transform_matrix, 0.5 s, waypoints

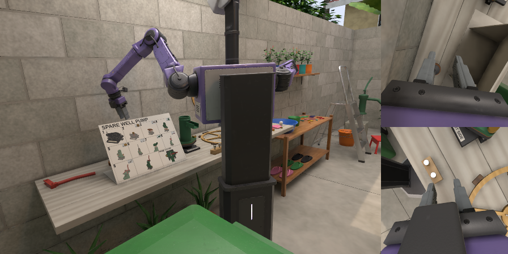R 382 -56 959, -10 49 -87, 98 21 0, 36. L 371 537 1067, 23 -24 -94, -73 -68 0, 36. Base. Camera -929 364 1282, 96 -16 -23, -17 -98 -5
right matrix: -0.184 0.978 -0.102 0.382 0.846 0.211 0.490 -0.056 0.501 0.004 -0.866 0.959; gripper: 0.036
left matrix: 0.644 -0.730 0.229 0.371 -0.689 -0.683 -0.240 0.537 0.332 -0.003 -0.943 1.067; gripper: 0.036
base: 0.000 0.000 0.000

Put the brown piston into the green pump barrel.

right matrix: -0.182 0.978 -0.105 0.381 0.848 0.210 0.488 -0.057 0.499 0.000 -0.867 0.959
left matrix: 0.777 -0.591 0.215 0.326 -0.572 -0.806 -0.152 0.617 0.264 -0.005 -0.965 1.057
